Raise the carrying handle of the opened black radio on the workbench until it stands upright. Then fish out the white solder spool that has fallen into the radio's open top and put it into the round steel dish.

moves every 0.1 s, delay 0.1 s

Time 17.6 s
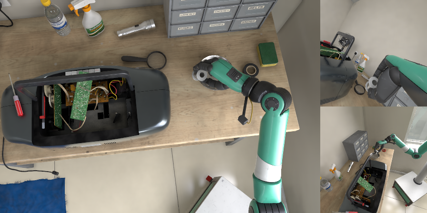C575 R533737345453583530442446560015t523532653i524579654m509555579

R521528521488506488500
R518528519488505488500
R516527517488505488500
R513524515489505489500
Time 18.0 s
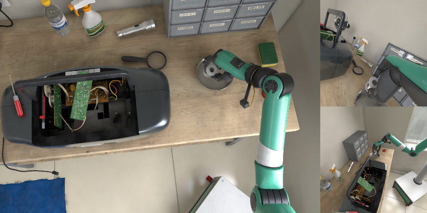C575 R544750354470594517440468573015t523532653i524579654m509555579

R510520511491503491500
R507514508493502494500
R504509505496502496500
R502504502498501497500
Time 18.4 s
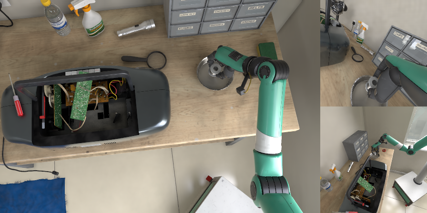C575 R549760359483598504441487579015t523532653i524579654m509555579

R501502501
hold
hold
hold
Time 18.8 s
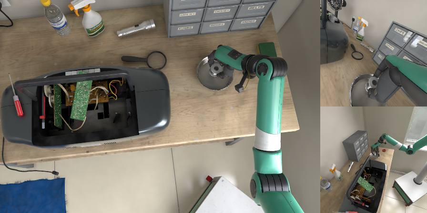C575 R550761360485599502441490580015t523532653i524579654m509555579

R503508499
R506518499
R506521500
R503519500
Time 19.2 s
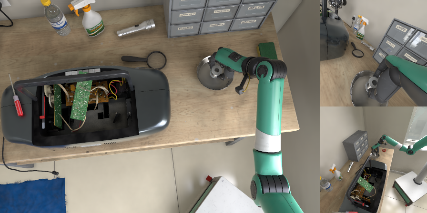C575 R551766359486599502441490580015t523532653i524579654m509555579

R501515500
R500511500t502509499i501491498
R500507500t500503499i500497499
R500504499t500499500i500501500
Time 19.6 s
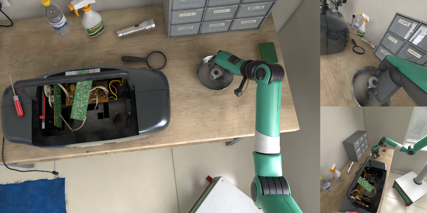C575 R552772360485599502441490580015t523532653i523579654m509555579

R500503499t499498500i500501500
R500502500t500498500i500502500
Rt500497500i500502500
Rt499494500i499507500m500499502
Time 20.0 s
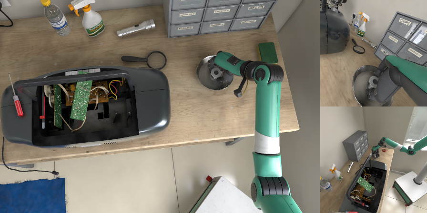C575 R552773360486599502441490580018t523530653i523581654m509555579

Rt499486500i499513500m500499507
Rt499484500i499513500m500500507
Rt499485500m500500508
Rt499489500m499500507
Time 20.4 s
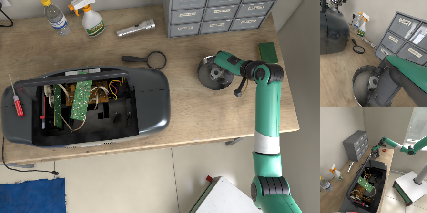C575 R552773360486599502441490580036t522519652i522595654m509555586

R500501499i499501501m499500506
Rt499495501
R500500500
R500499500t500499501
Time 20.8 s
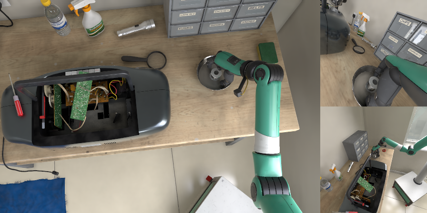C575 R552773360486599502441490580044t521512653i521597655m508554592

R500490500t500501501
R500479499t500502500
R500467499501501501500t500506500
R501459499502501501500t500506500
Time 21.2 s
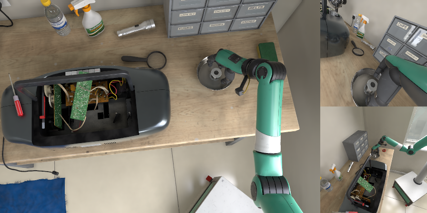C575 R552767359485599502441490580043t521513654i521597655m508554593

R501456496506502502500
R502457492510504504500
R502465488512506505500
R502473488514506505500
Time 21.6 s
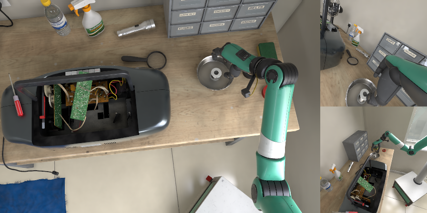C575 R553747357482597515446477581038t521518654i521597655m508554593

R502480487515506506500
R502485487514506506500
R502490488514507506500
R502493488515507506500
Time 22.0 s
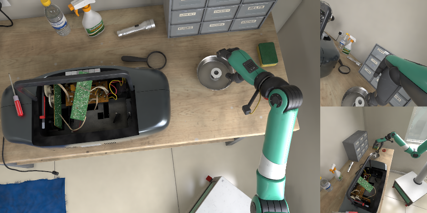C575 R553738353476590537457456579038t521518654i521597655m508554593

R502496488515506505500
R501499490513505505500
R501500492510504504500
R501501494508503503500
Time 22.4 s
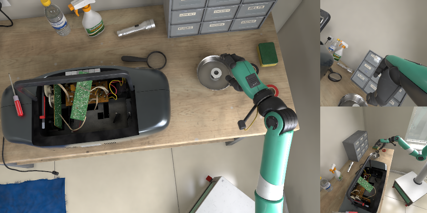C575 R554736349474578557468438571038t521518654i521597655m508554593

R500501497505502502500
hold
hold
hold
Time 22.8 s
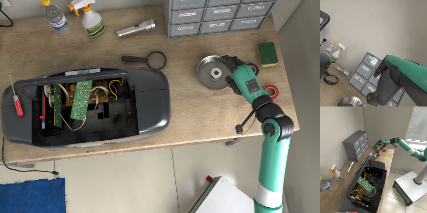C575 R554736348473574562471433568038t521518654i521597655m508554593

hold
hold
hold
hold
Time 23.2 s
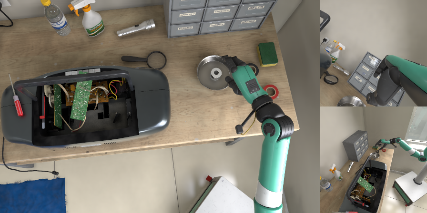C575 R554736348473574562471433568038t521518654i521597655m508554593

hold
hold
hold
hold
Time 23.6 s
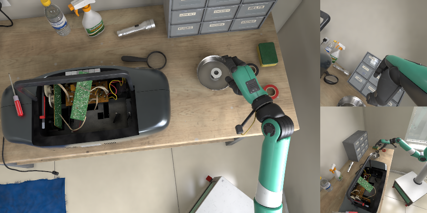C575 R554736348473574562471433568038t521518654i521597655m508554593

done
